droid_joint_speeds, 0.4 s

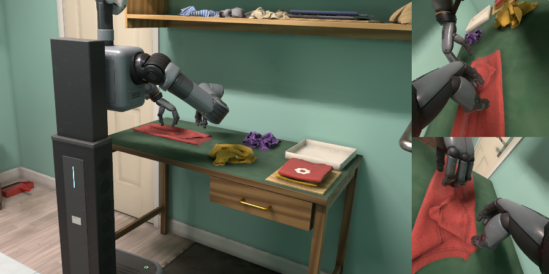R joints 27 48 -32 102 64 -61 -17, 588 -182 77, 1 0 -100, 60 80 0, 40, tips 17 19 124, 26 75 125, 6 75 125, -15 75 121. L joints 27 27 -43 110 46 -70 -9, 506 -23 76, 0 1 -100, -40 92 0, 40, tips 17 -19 124, 26 -75 125, 6 -75 125, -15 -75 121. Torso joints 680. Base. Camera -1280 -1093 637, 86 41 -29, 44 -90 3

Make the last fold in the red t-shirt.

[0.13, -0.05, -0.03, -0.27, 0.35, -0.07, -0.59, 0.59, 0.000, 0.000, 0.000, 0.000, 0.000, 0.000, 0.000, 0.000, 0.000, 0.000, 0.000, 0.000, 0.25, -0.29, -0.24, -0.35, 0.10, 0.07, -0.22, 0.59, 0.000, 0.000, 0.000, 0.000, 0.000, 0.000, 0.000, 0.000, 0.000, 0.000, 0.000, 0.000, 0.000, 0.000, 0.000, 0.000]
